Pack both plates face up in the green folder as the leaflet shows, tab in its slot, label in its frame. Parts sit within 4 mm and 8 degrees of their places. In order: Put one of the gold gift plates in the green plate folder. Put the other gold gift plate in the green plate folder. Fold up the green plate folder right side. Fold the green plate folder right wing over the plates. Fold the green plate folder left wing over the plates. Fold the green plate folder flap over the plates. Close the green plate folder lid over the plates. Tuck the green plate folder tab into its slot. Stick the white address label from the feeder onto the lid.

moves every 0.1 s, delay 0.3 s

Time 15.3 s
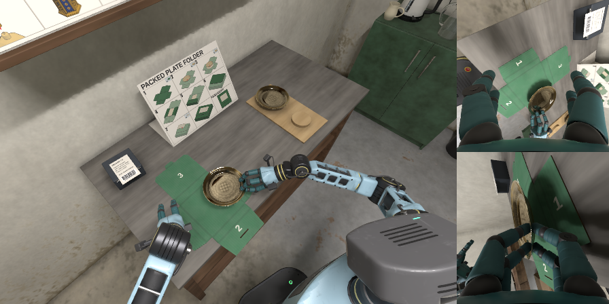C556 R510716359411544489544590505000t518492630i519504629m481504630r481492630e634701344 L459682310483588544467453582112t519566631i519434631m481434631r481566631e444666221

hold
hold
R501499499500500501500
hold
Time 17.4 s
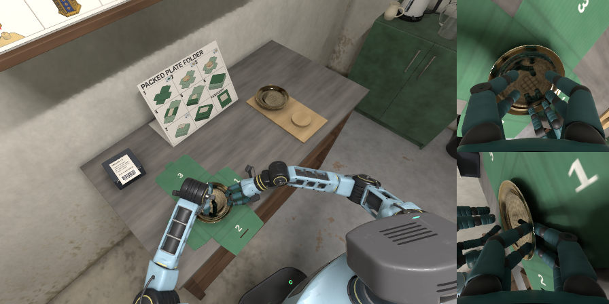C556 R499726350424563486562577512000t519492629i519504630m481504630r481492630e616703347 L476718347504595531513469594035t519524632i519472632m481472632r481528632e453687259

Ri499474482m499473481r499530479 Li500505500m500504500r500495500
Lt500497499i500502499m500501500r500497499
Lt500493497i500508497m500506498r500490496
Lt500491496i500511495m500510496r500487494
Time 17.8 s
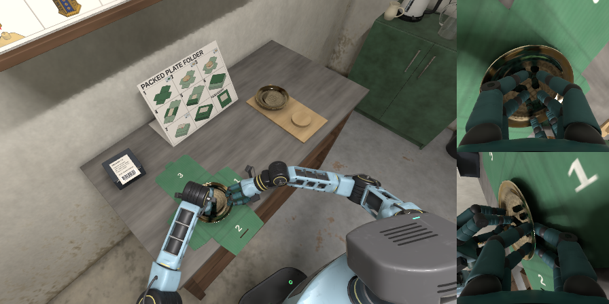C556 R499726350424564486562577512000t519493629i519505630m481504630r481492630e616703347 L476725347505595531514469594010t519513631i519487631m481488630r481514631e454689259

Rt500513494i499480488m499479487r499524486 Lt500494498i500509497m500507498r500490496
Rt500504498i500493496m500492496r500509496 Lt500505502i500496502m500494503r500504502
R501497499t500499500i500501500m500501500r500499500 Li500495503
R504497500t500498500i500502500m500502500r500498500 Lm500494503
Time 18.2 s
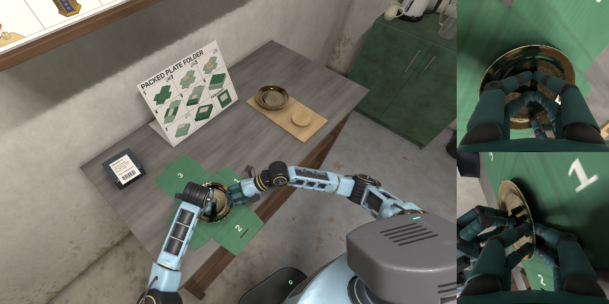C556 R499726350424563486562577512000t519493629i519505630m481504630r481492630e616703347 L476726348505595531514469594000t519507629i519493628m481494628r481507629e454689258

R507496501 Lm500494503
R512496502 Li500495502m500493503
R517495503i500498499m500498499 Li500495502m500493503
R524491504t500501500 L500498499i500494502m500492503
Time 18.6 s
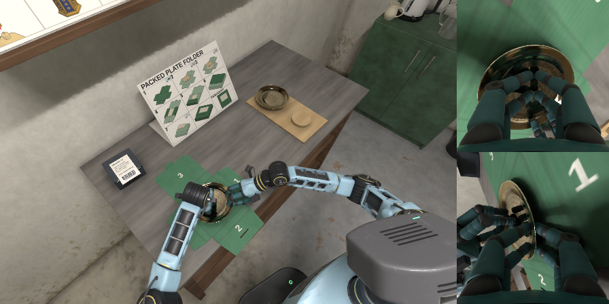C556 R499726350424564486562577512000t518491630i519508631m481507631r481490630e616703347 L477725348505595531514469594002t519511631i519492630m481493629r481510630e454689258

R529487506 L500495499m500492503
R533483511500502500500t500500501i500502500m500502500 L500487499i500494502m500493503
R534480518500505500500t500498501i500504501m500504501r500499501 L500478499
R534481531500511501500m500504501r500498501 L499469495501498500500i500501500m500501500
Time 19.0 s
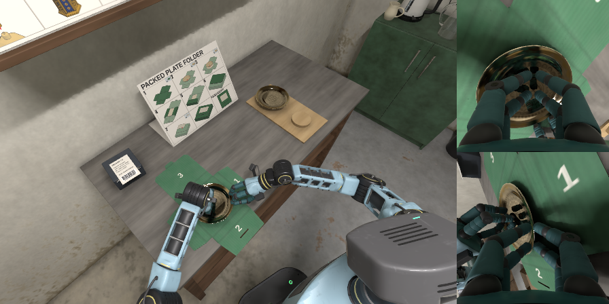C556 R504724351424563486562577512001t518491630i519508630m481508630r481490630e621702348 L477725348505595531514469594004t519511631i519491630m481491630r481511631e454689258

R533484542500516501500t500498501i500503501m500503501 L497464489501496500500i500503499m500504498
R532487551501521502500 L492461479502492501500
R531488556501523502500 L488460470503489501500
R531489559501524502500m500501500 L483460461505485501500
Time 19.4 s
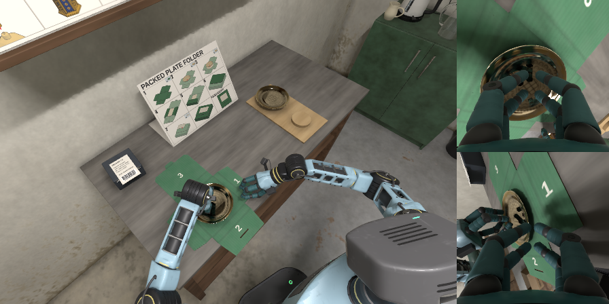C556 R514719356423563490563577509004t518490630i519510631m481510631r481489631e631698348 L476720347505595531513469594009t519511631i519486632m481485633r481511631e453687259

R531489559501525502500 L481461456505483501500
R531489560501525502500 L480461453506482500500
R531489560501525502500 L480461452505482500500
R530489561502525502500 L480461451505482500500
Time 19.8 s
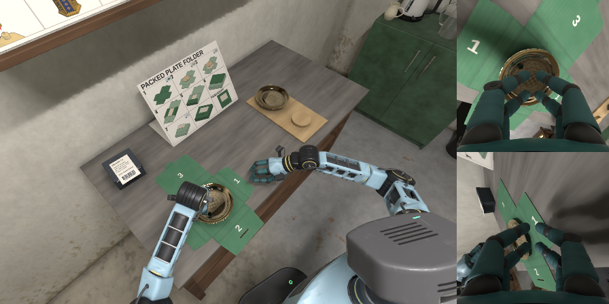C556 R524715373422562508562579495007t518488631i519511631m481511631r481489631e640694347 L473708340500594535504465594007t519511631i519488631m481488631r481511631e449683253

R530489560502526502500 L480462451505481501500
R530490561502526501500 L480461451506481501500
R530489560501526502500 L481463454505482501500
R530489560501526502500 L486473466504487501500
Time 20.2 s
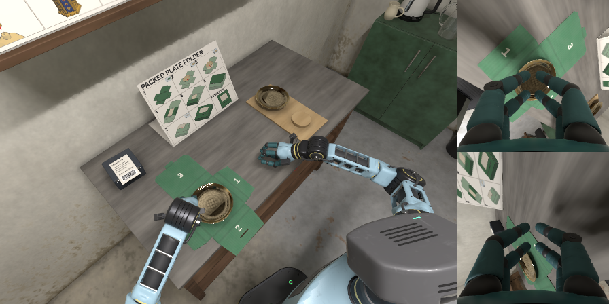C556 R534712393425560529556580480007t518488631i519511631m481512631r481489631e645691347 L466695326493591540486459590007t519511631i519489631m481488631r481511631e445677239

R530489561501526502500
R530490561502526502500 L497494492500497500500
R530490561502526502500
R529490561502526502500
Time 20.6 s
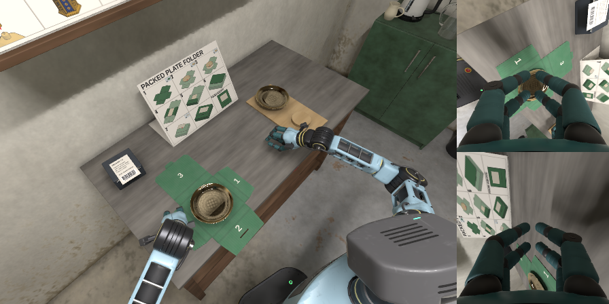C556 R544708412435558548547581466007t518488631i519511631m481512631r481489631e645690347 L460684312483588544470453583007t519511631i519489631m481488631r481511631e444667223

R530489561502526502500
R529489560501526502500
R528490557501524501500
R520492541501518501500
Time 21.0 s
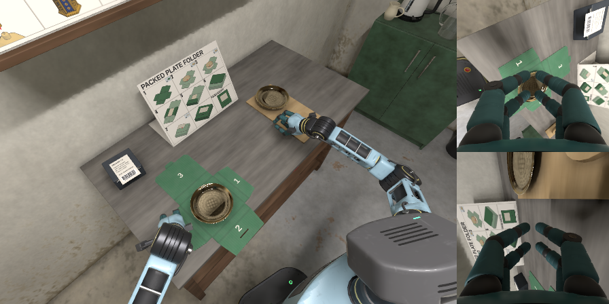C556 R554705432449556565535583456007t518488631i519511631m481512631r481488631e641690349 L459683310482588544467453582007t519511631i519489631m481488631r481511631e444666221

hold
hold
hold
hold
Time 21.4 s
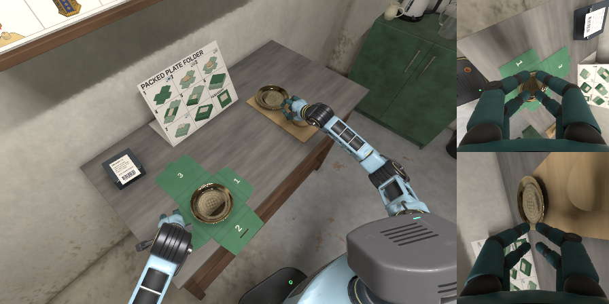C556 R563702450466555576522584449007t518488631i519511631m481512631r481488631e633690353 L459683310482588544467453582007t519511631i519489631m481488631r481511631e444666221

hold
hold
hold
R499512505t500492500i500509500m500508500r500491500
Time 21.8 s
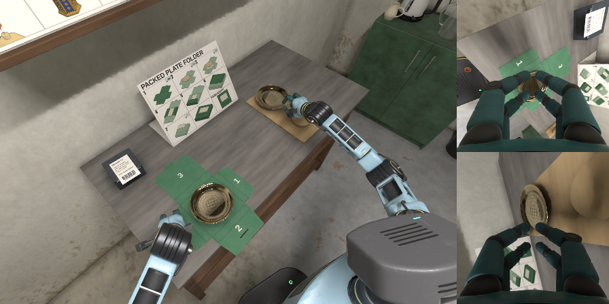C556 R564702452469554578519584449007t518488631i519511631m481512631r481488631e631690354 L459683310482588544467453582007t519511631i519489631m481488631r481511631e444666221

R497524511
R496534515500501499500t500493500i500507500r500493500
R495536517
R495533517
R494529516
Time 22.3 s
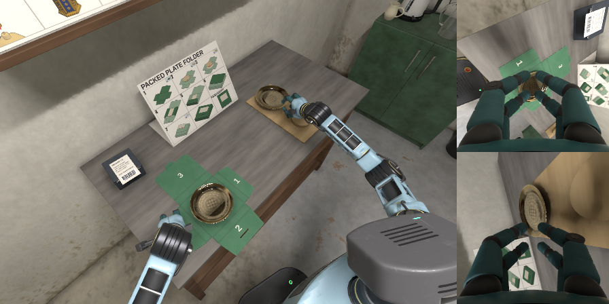C556 R564704454469554578519584449018t518483631i519517631m481517631r481483631e630690354 L459683310482588544467453582007t519511631i519489631m481488631r481511631e444666221

R494523515
R494519515
R494514515
R494512514
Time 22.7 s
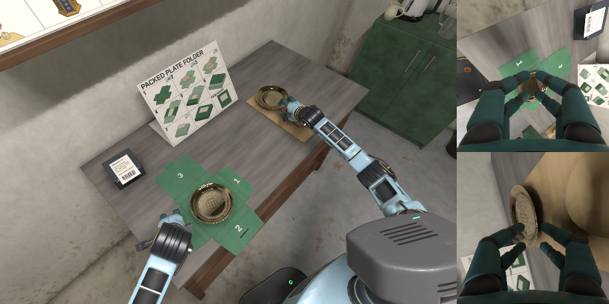C556 R562715459470555578520584449024t518480631i519520631m481520631r481480631e624692354 L459683310482588544467453582007t519511631i519489631m481488631r481511631e444666221

R496507510
hold
hold
Rm500501500
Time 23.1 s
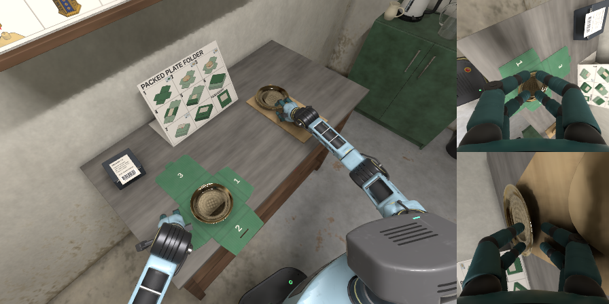C556 R560721464470555578520584449024t518480631i519520631m481520631r481480631e617691356 L459683310482588544467453582007t519511631i519489631m481488631r481511631e444666221

hold
Ri500502500m500502500
Rt500506500i500496500m500496500r500505500
hold
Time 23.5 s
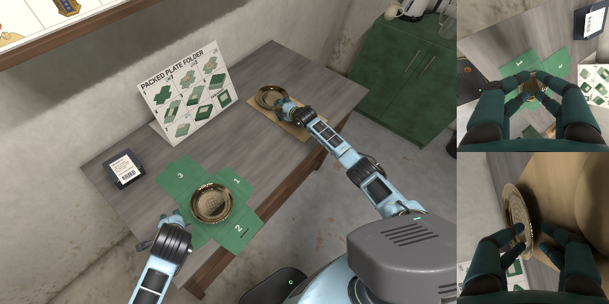C556 R560722466470555578520584449023t518480631i519519631m481519631r481480631e615690357 L459683310482588544467453582007t519511631i519489631m481488631r481511631e444666221

Rt500506500i500496501r500505500
Rt500506500i500496500m500496500r500505500
Rt500506500i500495500m500496500r500505500
Rt500501500i500494500m500496501r500505500
Ri500495500m500496500r500505500
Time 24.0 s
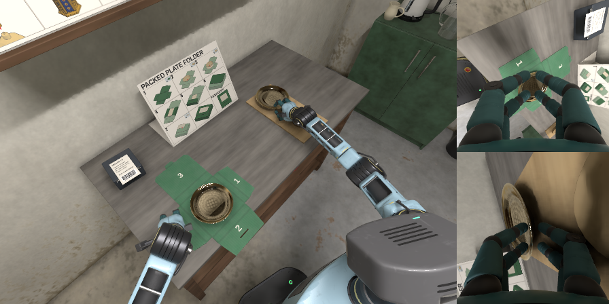C556 R560722466470555578520584449013t518486631i519515631m481515631r481485631e615690357 L459683310482588544467453582007t519511631i519489631m481488631r481511631e444666221

Rt500499499i500495500m500495500r500501500
Ri500495500m500495500
Ri500495500m500495500
Rt500504499i500495498m500496498r500508497
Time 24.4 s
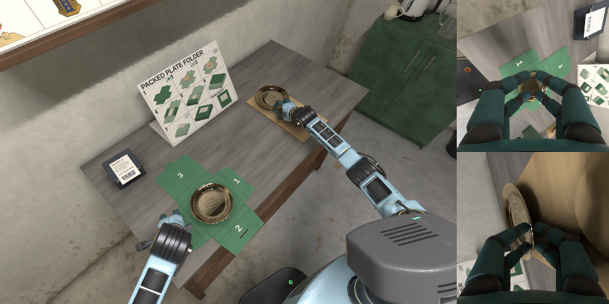C556 R559722466470555578520584449005t518488632i519509631m481511631r481488632e615690357 L459683310482588544467453582007t519511631i519489631m481488631r481511631e444666221

Rt500513495i500484491m500485492r500520491
Rt500520490i500475482m500475483r500530482
Rt500520489i500472480m500474482r500531480
Ri500473480
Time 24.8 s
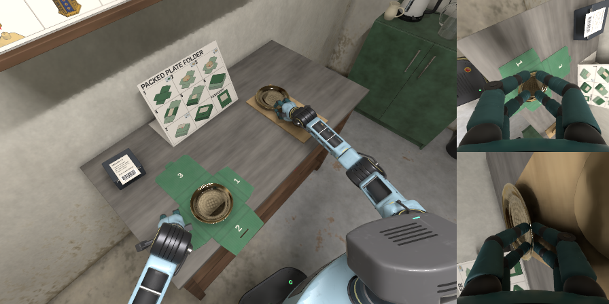C556 R560722466470555578520584449000t518489631i519504631m481505630r481489631e615690357 L459683310482588544467453582007t519511631i519489631m481488631r481511631e444666221

R501498499501500500500
R501489499506500502500
R500479497510499504500
R495473487511496505500
R488473473508491504500
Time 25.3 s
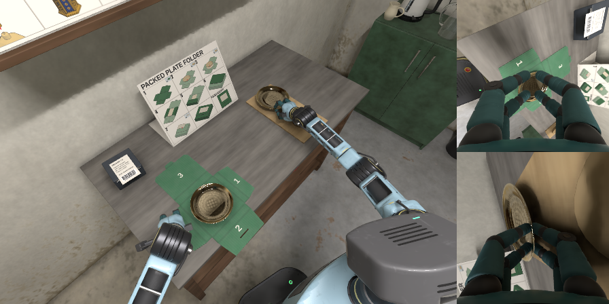C556 R560722466470554579519584449000t518491630i519503630m481503629r481492630e615690356 L459683310482588544467453582007t519511631i519489631m481488631r481511631e444666221

R481480457505486502500i500475482
R475487446502481501500
R471492439501479501500
R470495436500477501500
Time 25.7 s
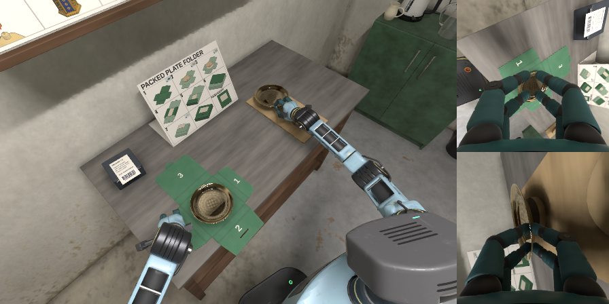C556 R558715462464545582518589459000t518491630i519502629m481503629r481492630e620693354 L459683310482588544467453582007t519511631i519489631m481488631r481511631e444666221

R469496434500477500500
R469497434500477500500
R468497434500477500500
R468497435500476501500
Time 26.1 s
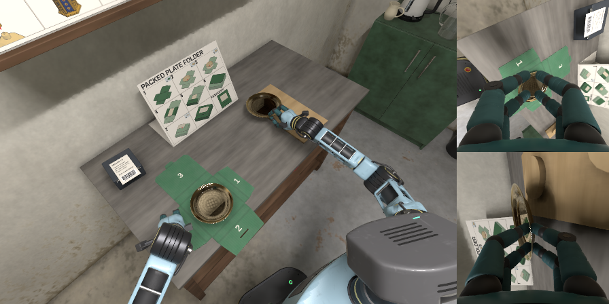C556 R548712444447544573526590465000t518491630i519503629m481503629r481492630e631695350 L459683310482588544467453582007t519511631i519489631m481488631r481511631e444666221

R469497435499477501500
R470497437499477501500
R471499438499478500500
R471500440500478500500e503495502
